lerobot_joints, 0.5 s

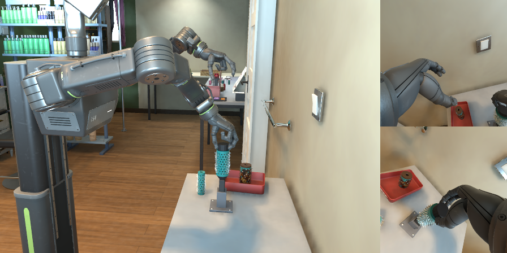R joints 108 6 -116 97 65 -58 91, 517 83 228, -1 0 -100, 97 23 -1, 30, tips 10 18 104, 20 61 105, 5 60 105, -8 33 51, -18 34 46. L joints 112 75 -85 129 68 -70 82, 495 242 451, 33 -33 -88, -93 -29 -24, 64, tips 13 -1 104, 19 -78 105, 6 -78 105, -8 -34 55, -18 -33 50. Torso joints 783. Base. Camera 600 -982 573, -18 95 -25, 98 18 1
{"right_j1.pos": 107.7, "right_j2.pos": 5.6, "right_j3.pos": -116.4, "right_j4.pos": 97.2, "right_j5.pos": 64.6, "right_j6.pos": -58.3, "right_j7.pos": 91.1, "right_grip.pos": 37, "right_thumb_x.pos": 10.4, "right_thumb_y.pos": 17.9, "right_thumb_z.pos": 104.3, "right_index_x.pos": 19.8, "right_index_y.pos": 60.8, "right_index_z.pos": 105.2, "right_middle_x.pos": 4.5, "right_middle_y.pos": 60.1, "right_middle_z.pos": 105.2, "right_ring_x.pos": -7.9, "right_ring_y.pos": 33.4, "right_ring_z.pos": 50.9, "right_little_x.pos": -17.9, "right_little_y.pos": 33.8, "right_little_z.pos": 45.8, "left_j1.pos": 111.8, "left_j2.pos": 74.9, "left_j3.pos": -84.6, "left_j4.pos": 128.8, "left_j5.pos": 68.2, "left_j6.pos": -70.1, "left_j7.pos": 81.5, "left_grip.pos": 80, "left_thumb_x.pos": 12.7, "left_thumb_y.pos": -0.8, "left_thumb_z.pos": 104.4, "left_index_x.pos": 19.5, "left_index_y.pos": -77.6, "left_index_z.pos": 105.4, "left_middle_x.pos": 5.7, "left_middle_y.pos": -77.9, "left_middle_z.pos": 105.4, "left_ring_x.pos": -8.4, "left_ring_y.pos": -34.2, "left_ring_z.pos": 54.8, "left_little_x.pos": -17.6, "left_little_y.pos": -33.3, "left_little_z.pos": 49.8, "t1.pos": 783.4, "forward.pos": 0.0, "left.pos": 0.0, "turn_left.pos": 0.0}

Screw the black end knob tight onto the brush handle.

{"right_j1.pos": 96.6, "right_j2.pos": 16.2, "right_j3.pos": -105.7, "right_j4.pos": 86.3, "right_j5.pos": 104.4, "right_j6.pos": -40.4, "right_j7.pos": -11.4, "right_grip.pos": 41, "right_thumb_x.pos": 10.6, "right_thumb_y.pos": 16.1, "right_thumb_z.pos": 104.3, "right_index_x.pos": 19.7, "right_index_y.pos": 61.6, "right_index_z.pos": 105.2, "right_middle_x.pos": 4.5, "right_middle_y.pos": 61.7, "right_middle_z.pos": 105.1, "right_ring_x.pos": -7.9, "right_ring_y.pos": 33.4, "right_ring_z.pos": 52.5, "right_little_x.pos": -17.9, "right_little_y.pos": 33.8, "right_little_z.pos": 46.8, "left_j1.pos": 111.8, "left_j2.pos": 75.0, "left_j3.pos": -84.6, "left_j4.pos": 128.7, "left_j5.pos": 68.3, "left_j6.pos": -70.0, "left_j7.pos": 81.3, "left_grip.pos": 80, "left_thumb_x.pos": 12.7, "left_thumb_y.pos": -1.0, "left_thumb_z.pos": 104.4, "left_index_x.pos": 19.5, "left_index_y.pos": -78.4, "left_index_z.pos": 105.3, "left_middle_x.pos": 5.7, "left_middle_y.pos": -78.0, "left_middle_z.pos": 105.4, "left_ring_x.pos": -8.4, "left_ring_y.pos": -34.2, "left_ring_z.pos": 54.5, "left_little_x.pos": -17.4, "left_little_y.pos": -33.3, "left_little_z.pos": 49.8, "t1.pos": 783.1, "forward.pos": 0.0, "left.pos": 0.0, "turn_left.pos": 0.0}
